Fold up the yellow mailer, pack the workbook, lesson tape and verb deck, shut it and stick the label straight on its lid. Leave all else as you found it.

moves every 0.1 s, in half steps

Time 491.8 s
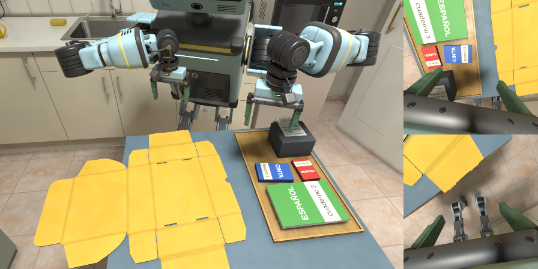C540 R476628450500600500403500524110e400587444 L552606386500600500403500522110e616565425

hold
R500496500 L500494500e500506496
R500484500e502488502 L500482500e501514490
R500470500498500500500e502474504 L500468500498500500500e499512488
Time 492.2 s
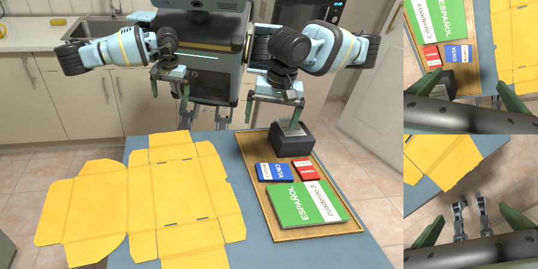C540 R476625450500600500403501524110e400585444 L552603386500600500403500523110e616566424

R500456500e502464506 L500456500e497504488
R500448500e501456508 L500448502e495492492
R500456500e501458510 L500454502e494484496
R500460500500500500500e499458512 L500458500500500500500e496478498
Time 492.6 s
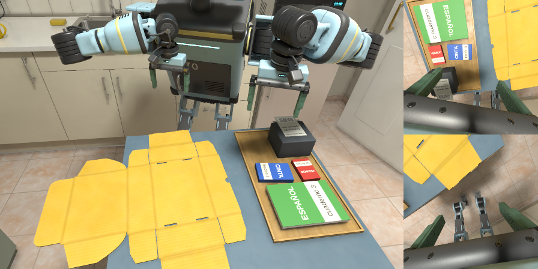C540 R476615450500600499403501524110e401577446 L552593386500600499403500523110e615565422

R500454500e501452514 L500454500498500502500e496472502
R500456500498500500500e501452514 L500454500e496470504
R500466500e499462514 L500464500e494474503
R500466500e501464516 L500466500e494474503
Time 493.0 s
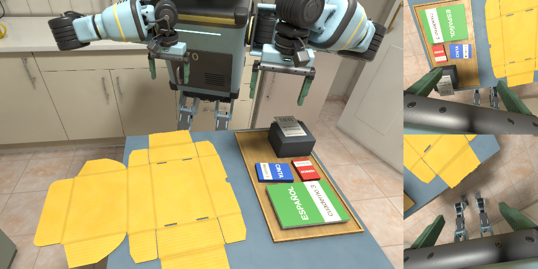C540 R476606450500600498403501524110e401567449 L552583386499600498403500523110e614559423

R500460500e500456520 L500460502e493468507
R500460502e500454522 L500460502e493468509
R500464502e500460524 L500464500e491472509
R500466500e500464526 L500470498e487474509
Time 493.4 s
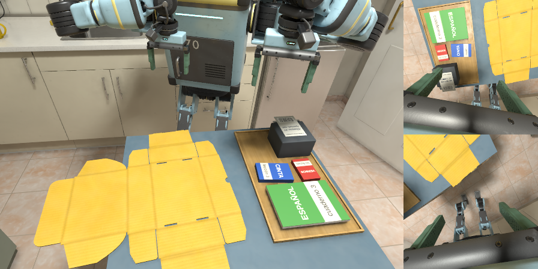C540 R476597450500600498403501524110e400557454 L552575386499600498403500523110e612552424

R500474498502500500500e500470530 L498480496e487476513
R500492498504500500500e500486524 L498496496502500498500e487490509
R500504498e499504512 L498508498504500498500e490504501
Le496512496
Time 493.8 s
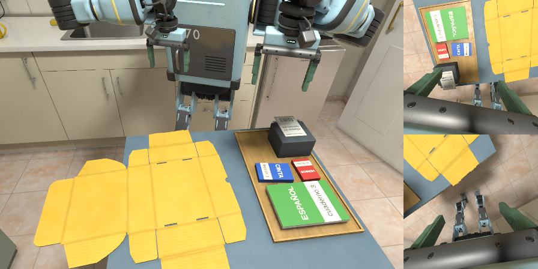C540 R476596450500600500403500524110e401554459 L551575386500600501403500523110e609550426

R500498500500500500500
hold
hold
B501498499
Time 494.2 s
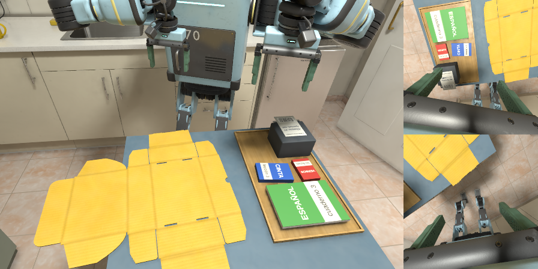C540 R476595450500600500403500524110e401555458 L551574386500600500403500523110e609550426

B505492496
B510485492
B512481490
B511483491
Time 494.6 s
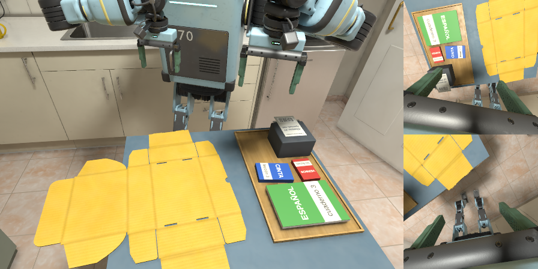C540 R467596448500600500403500526110e394555458 L541574382500600501403500525110e601550422

L500498500 B506491495
hold
hold
hold
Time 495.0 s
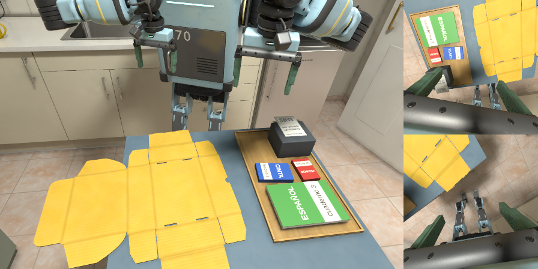C540 R467595449500600500404500526110e390555458 L540574382500600500403500525110e598550420

hold
R494500498
hold
hold
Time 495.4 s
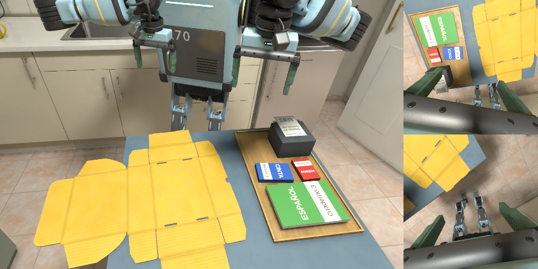C540 R466595448500600500404500526110e391555458 L539574381500600500403500525110e598550420

hold
hold
hold
L498500500
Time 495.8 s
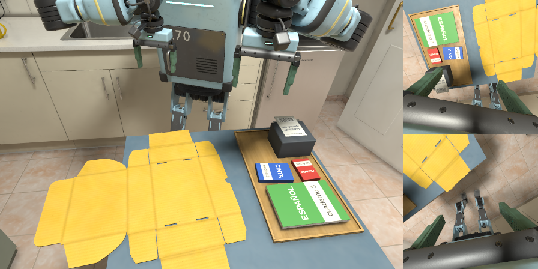C540 R466595448500600500404500526110e391555458 L539574381500600500403500525110e598550420

L494502502502498504500
L486506501503498508500
L478508502505496510500
L470510504507494515500e498502498
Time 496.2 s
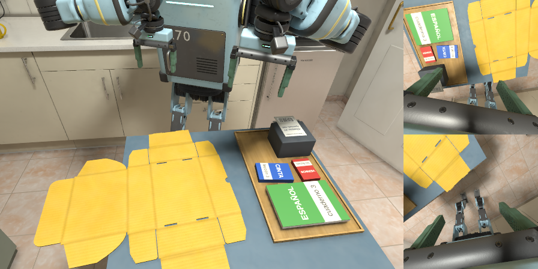C540 R466595448500600500404500526110e391555458 L535575382494600503403493523110e597551419

L462512503508492519500e500502500
L454510504510490525500e498508498
L445508508514488529500e496512498
L439510507517486532500e496514498
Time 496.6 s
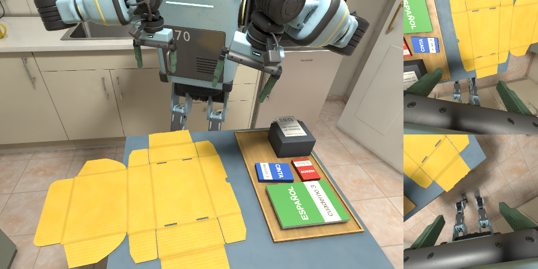C540 R466595448500600500404500526110e391555458 L524578383474596511405473513110e597553419

L433504507519482534500e496512498
L429502506523476536500e496516498
L425494504527474540500e494520498
L424484498531470543500e494518498
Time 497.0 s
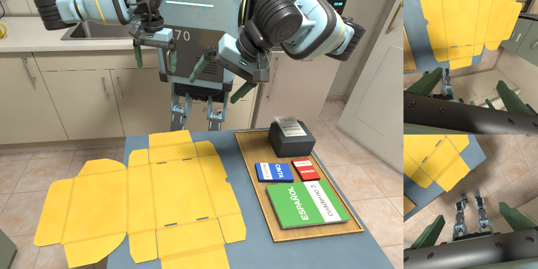C540 R466595448500600500404500526110e391554458 L509577384446582521416447489110e596556418

L422480492537466543500e494520496
L425474486541464543500e494524496
L430466476545460544500e494524498
L437460463549456544500e494522500
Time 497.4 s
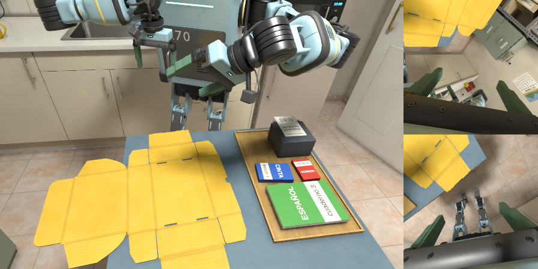C540 R466595448500600500404500526110e391555458 L492571380418552522445435449110e594560417

L446462449555454545500e494526500
L457464436559450545500e494528500
L468468421561448543500e494528502
L483472408565448543500e494526502
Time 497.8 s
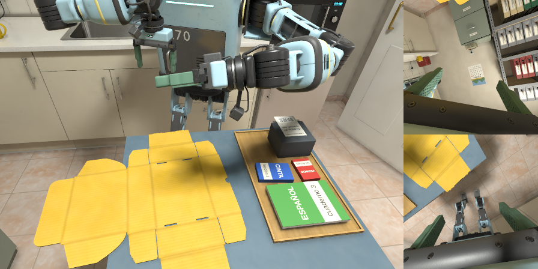C540 R466595448500600500404500526110e391554458 L484563365401516503491456410110e592566417

L496484399567448544500e492526499
L509492392567446542500e494524500
L519498389567446542500e492520499
L529508394565448539500e490516499
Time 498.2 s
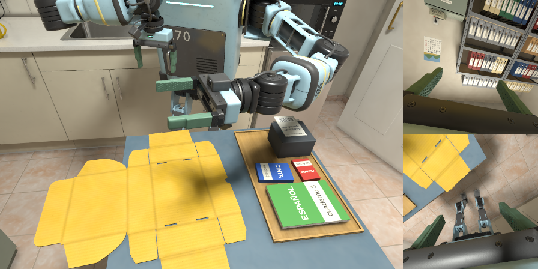C540 R466595448500600500404500526110e391554458 L487563339408493461538516409110e589571417

L539518397565448537500e488512497
L544530403563450533500
L549544412562452531500
L553554422562452531500
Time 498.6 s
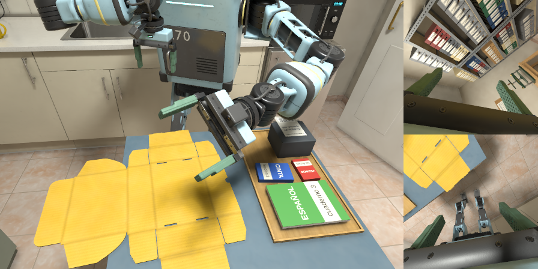C540 R466595448500600500404500526110e391555458 L496570321427498431554559440110e587572416

L553568438560452527500e488506497
L554576452558454523500e488506497
L551584464558458521500e488504497
L548586478555460519500
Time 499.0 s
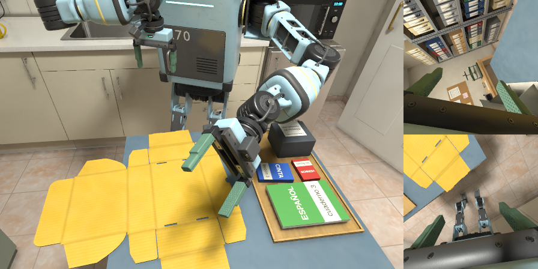C540 R466595448500600500404500526110e391555458 L508590311455525415552585498110e584574416

L545588492553462514500
L542584503549464512500
L537578513545468510500
L531574519544470508500e490498497
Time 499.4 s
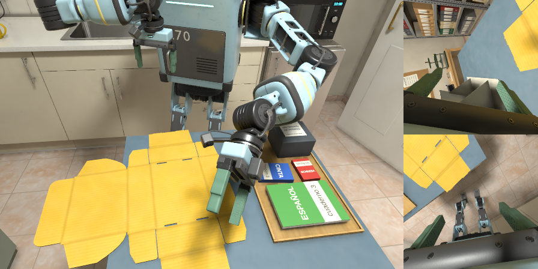C540 R466595448500600500404500526110e391554458 L516605312471549418541584536110e583575415

L526566522540474507500e490496495
L522554524534478505500e492498497
L520548526530480502500e494500500
L516540525526482502500e494500498
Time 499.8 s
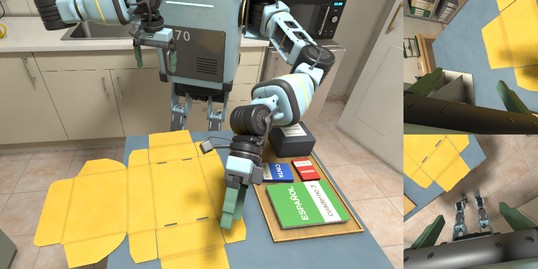C540 R466595448500600500404500526110e391554458 L521617318482568429530573561110e581574415

L512534521520486502500e496502500
L509524517516490501500
L505514512512494501500
L501510508506496500500
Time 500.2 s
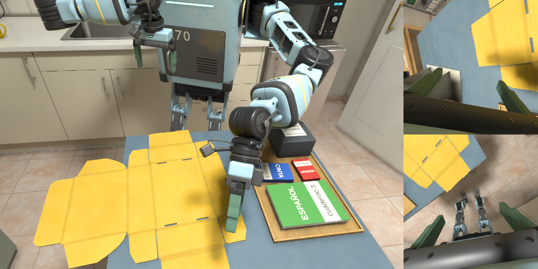C540 R466595448500600500404500526110e391554458 L523622321486575435525566571110e581575415

hold
L500500500
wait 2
R498512476496490502492 L500506500500500500484
R496526448490478503475 L500512500500500500469
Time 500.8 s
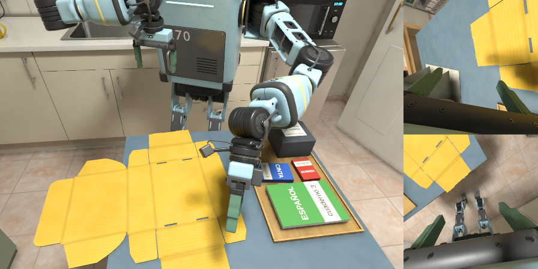C540 R466596446500600499403500524103e391555458 L523622321486575435524566571103e580575415

R497542417484466505500 L500516500
R499550396478458504479 L500514498500500500474
R501556384475454506500 L500514500
R506554382475454506478e515518491 L500514500500500500482
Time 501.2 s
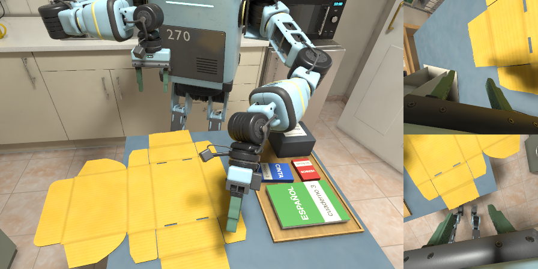C540 R465607425498599484400497494068e393561457 L523626321486575435524566571063e580577415

R510554382475454506500e519516490 L500514500
R512552383475454506476e521520488 L502516500500500500482
R516556383476456504500e527526486 L500516500
R518556383476458504475e533528487 L500516500500500500482
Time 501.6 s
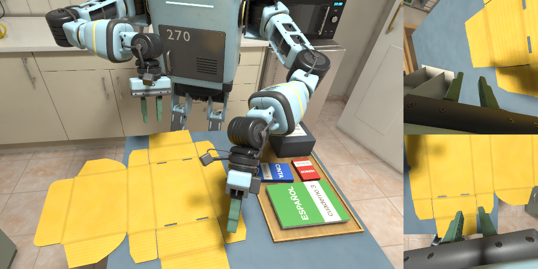C540 R467619400502595468408489463030e398565454 L523629321486575436524566571031e579578415

R521554385478460504500e541528485 L500512500
R521556391480464504484e547530484 L502514500500502500483
R517548413486474503500e541528485 L500516500
R511534441490484501500e531520490 L500514500
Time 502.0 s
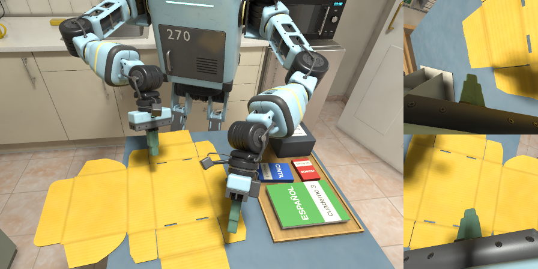C540 R470631377508590457421480442000e407571450 L523632321486575435525566571000e579579415

R507516468494492500500
R503502490
hold
hold
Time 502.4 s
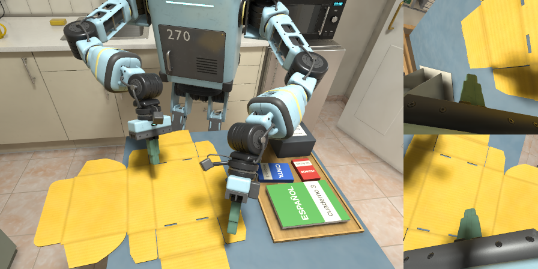C540 R471633374510589455423478440000e410573450 L523633321486575435525566571000e579580416

R506520498 L506518498500498500500
R510542497 L514538499
R516568497500498500500 L524562498500496500500
R520578496498496500500 L530572496500496498500
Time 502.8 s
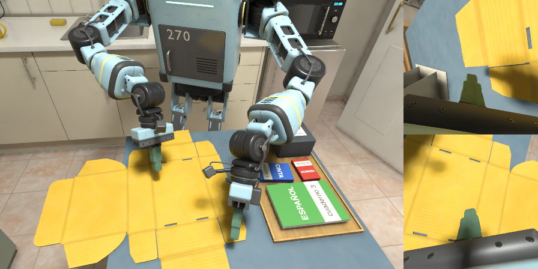C540 R473642373510589455423478439000e413577450 L526641321487575435524566571000e578583417

R516574497 L522568500
R508554499 L514550499500498500500
R502530500 L506528500
hold
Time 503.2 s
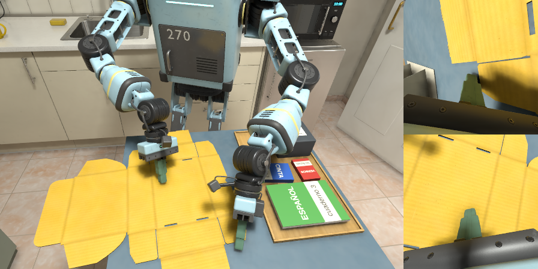C540 R475652373510588454424477439000e417584451 L529651321488575435523566571000e576588418

hold
R491510507504498498500e488496501 L500510528506500498500
R483506515506496497500e474494504 L499510556510500497500
R470506522508496495500 L501510580517498493500e549490510
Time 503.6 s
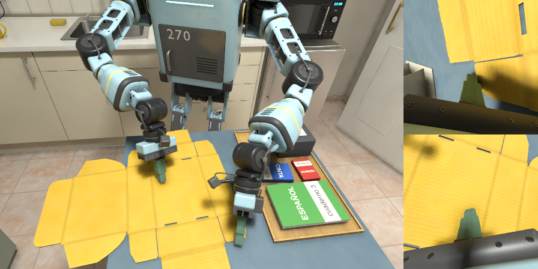C540 R474652374513589456425480437000e414583451 L530651325489576436523565573000e581588419

R464508523508496495500 L505510591521498494500
R464508521509496493500 L504510593523500494500
R468508517509496493500 L505510589523500494500
R469508515509496493500 L503510591525498494500
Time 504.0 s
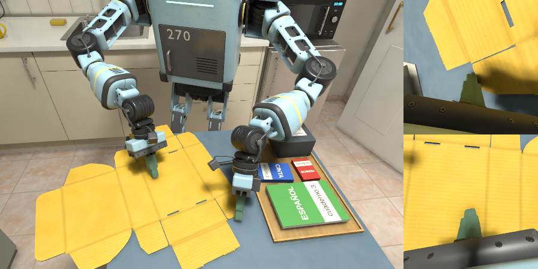C540 R468652378519590461426487434000e406583454 L532651343493584447524553581000e591585421

R471508516509496493500 L502508593525498494500
R473508516509496493500 L500508594525498494500
R473508514508494495500 L498508592523498494500
R477508512510494495500 L494508592522500496500e516492505
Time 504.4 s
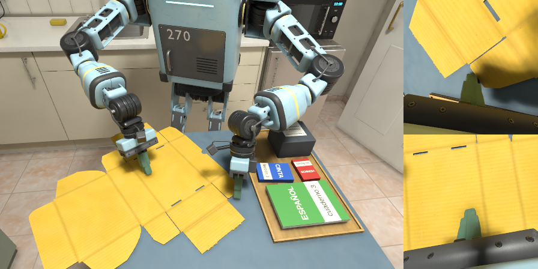C540 R462652381526591467428495431000e400583457 L532652361498591459524540588000e596585424

R479508512511496493500 L493508592524500496500
R479508512509496493500 L491508592525498494500
R479506512509496493500 L489508591523498494500
R481506514509496493500 L485508589523498494500
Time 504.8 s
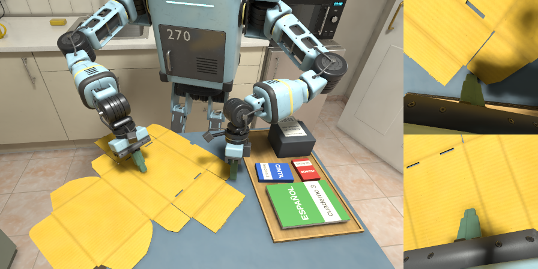C540 R458652384532591474430504428000e397584459 L531652379502596473524526594000e598584425

R483506513509494493500 L483506589523498494500
R483506513509494493500 L479506591523500494500
R485506513509496493500 L477506588522500496500
R485506513509496493500 L475506588522498496500
